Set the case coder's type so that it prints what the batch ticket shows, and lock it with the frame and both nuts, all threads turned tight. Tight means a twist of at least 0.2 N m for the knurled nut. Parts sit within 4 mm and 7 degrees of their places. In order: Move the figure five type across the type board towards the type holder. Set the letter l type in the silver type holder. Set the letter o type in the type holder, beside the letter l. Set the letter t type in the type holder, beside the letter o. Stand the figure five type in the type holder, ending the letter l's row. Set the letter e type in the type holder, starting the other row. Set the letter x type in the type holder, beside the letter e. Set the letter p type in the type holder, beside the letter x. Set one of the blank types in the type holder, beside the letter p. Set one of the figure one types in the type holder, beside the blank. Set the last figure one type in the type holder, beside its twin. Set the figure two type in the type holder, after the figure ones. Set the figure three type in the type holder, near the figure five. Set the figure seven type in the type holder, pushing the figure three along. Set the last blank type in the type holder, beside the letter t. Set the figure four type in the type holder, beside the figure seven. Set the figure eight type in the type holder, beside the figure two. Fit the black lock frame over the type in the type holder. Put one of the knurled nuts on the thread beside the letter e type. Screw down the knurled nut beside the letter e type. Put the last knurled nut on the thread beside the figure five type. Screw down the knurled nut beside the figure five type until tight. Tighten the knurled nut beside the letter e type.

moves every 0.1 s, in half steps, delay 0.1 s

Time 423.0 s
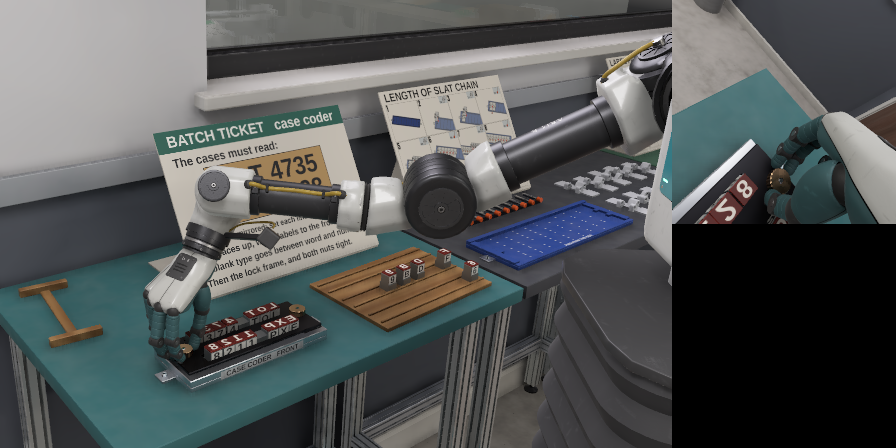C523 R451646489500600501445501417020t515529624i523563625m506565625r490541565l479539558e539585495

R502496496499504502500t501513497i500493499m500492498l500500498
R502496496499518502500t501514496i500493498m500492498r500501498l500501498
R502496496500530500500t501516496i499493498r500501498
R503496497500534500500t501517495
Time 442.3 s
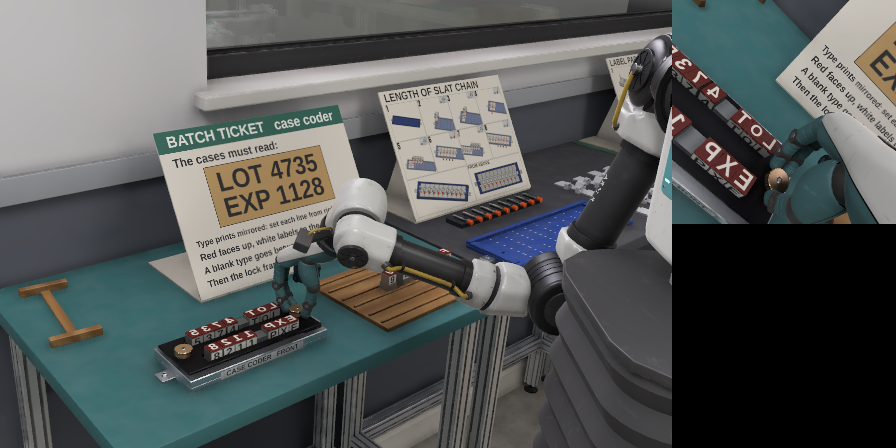C523 R490645523500600500427500568018t515529624i524561625m506562626r490541565l479539558e584620494

R500498500502532501500t504534485i497482493m499482491r500500497
R502496501502530501500t506534486r500500497l501500498
R502496501500526500500t508534486i497484494m499482492l501501498
R504496502501522498500r500500497l500500498
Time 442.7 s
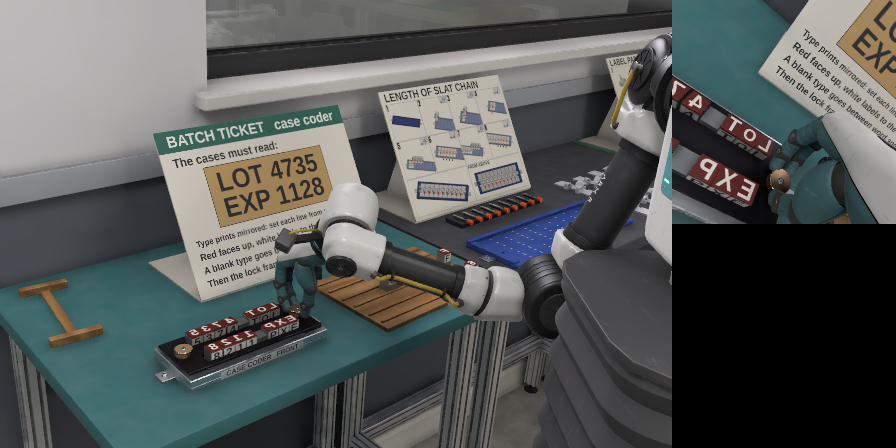C523 R490645523499600500442500581017t511530624i524559625m506562625r490541561l479539555e581619491

R504496502501520498500
R504496502503516499500t512535485r500501497l500500498
R504496500500512500500
R503496499500510500500
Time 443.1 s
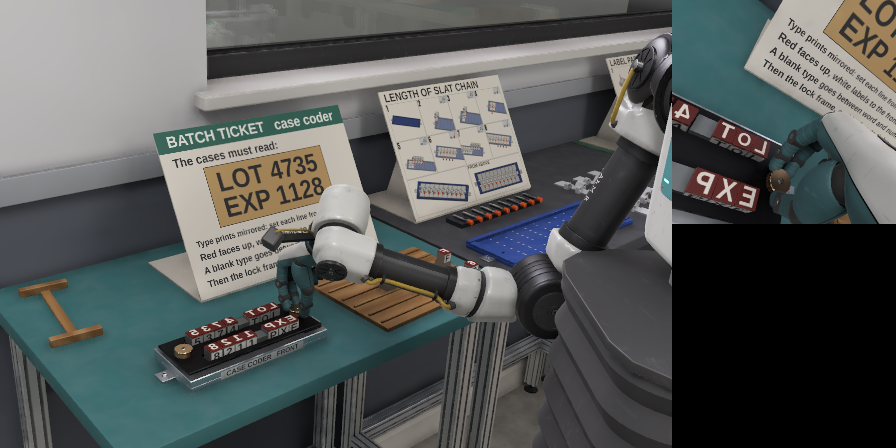C523 R490646523500600500452500588016t510530624i525559625m505561625r490541558l479540553e579618489

R502496501500508500500t513534485r500501498l500501499
R502496501502508501500
R504496502502508501500
R504496502500508500500r499501499l500501499
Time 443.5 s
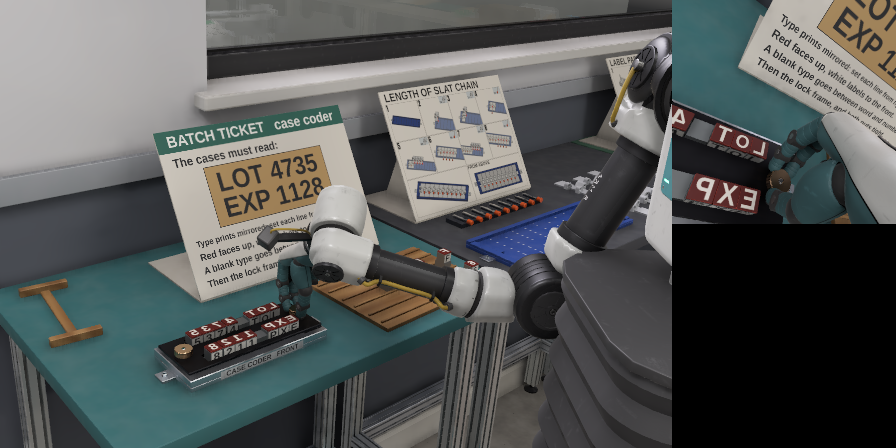C523 R490646523500600500456500590016t516530624i525558625m505562625r490542556l478541552e578618489

R504496502500508500500
R504496502500508500500
R504496502500508500500
R504496502501508498500
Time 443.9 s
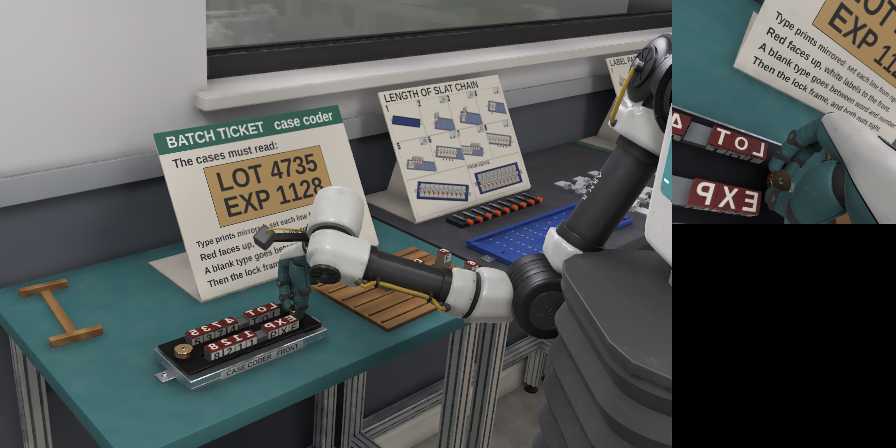C523 R490645523499600500460500592016t516530624i524558625m505562625r489543556l478542551e577617488

R504496502501508498500
R506496502500510500500
R506496502500510500500
R506496502502508501500
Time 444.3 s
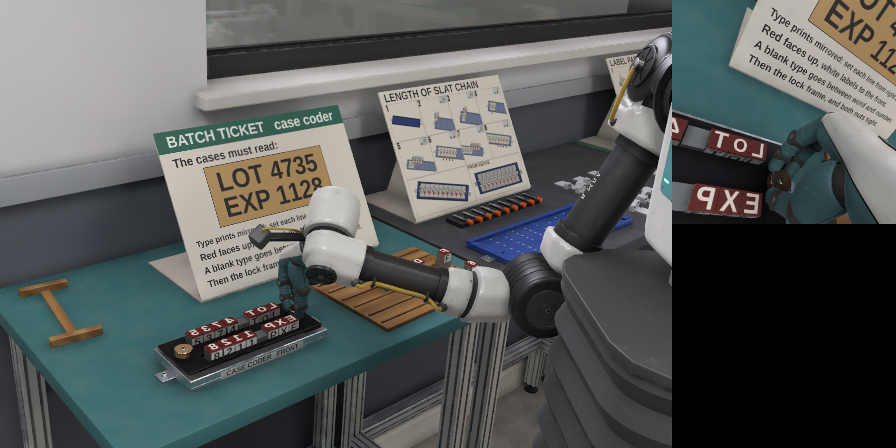C523 R490645523500600500465500594016t515530624i524558625m505562626r489543556l478542551e576617488

R506496500503508499500
R506496500500508500500
R506496502500508500500
R506496502500506500500t508534485m501481490
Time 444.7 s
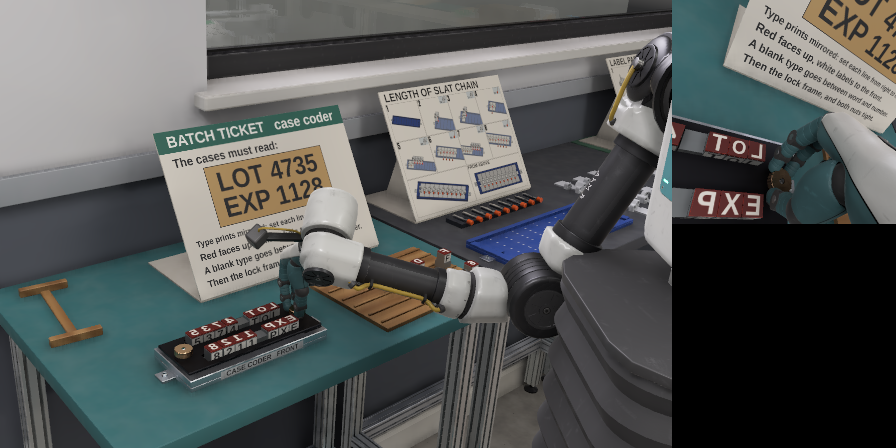C523 R489645523500600500468500595015t514530624i524558625m505563626r489543556l478542551e575617488

R503496499500500500500
hold
hold
hold
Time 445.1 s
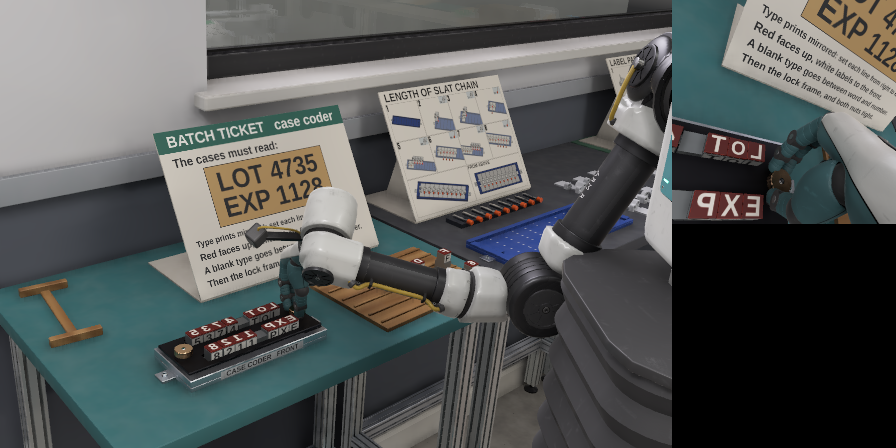C523 R489645523499600500468500595016t513530624i524558625m510564626r489543556l478542551e575617488

Rt510534485m495479490
Rt509529489i497488496m496482492
R504496500500496500500t504513496i499495498m499492497
R505496498500492500500t497498500i500501500m503500500
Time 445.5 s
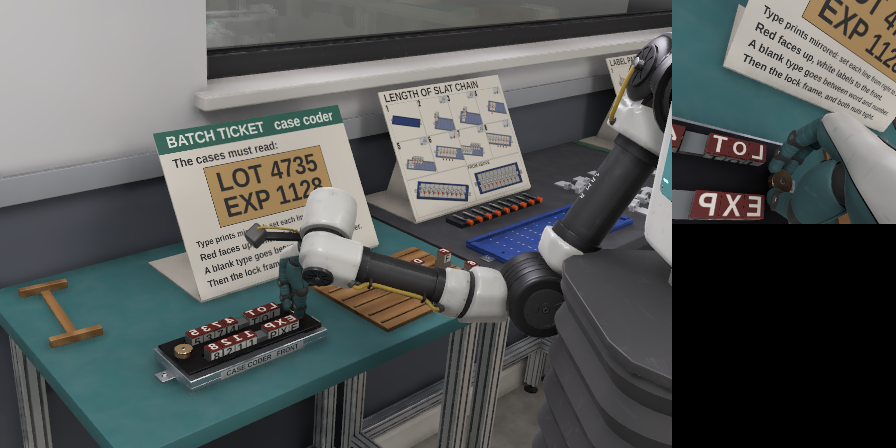C523 R489645523499600500468500595013t520533624i524556625m507564626r489543556l478542551e575617488

R507496499500488500500t493494500i501504500m501503500
R505496498500488500500t493493500i500505500m502505500
R504496500500488500500t496493500i500510500m500507499r500499504l500499503
R503498499500488500500t500496500i500511500m498503499r500499503
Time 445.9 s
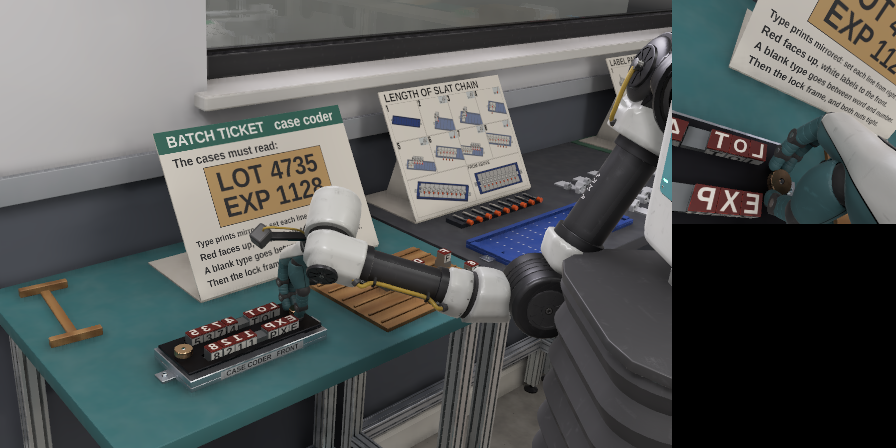C523 R490645523499600500461500592025t514526624i525562625m510568626r489543556l478542551e577617488

R501498498500486500500t501499500i499507500r500498506l501498506
R499496497500486500500i499502500r500499504
R500478496500494500500i499499500m499499500l500500503
R500458496500504500500r500500502l500500502
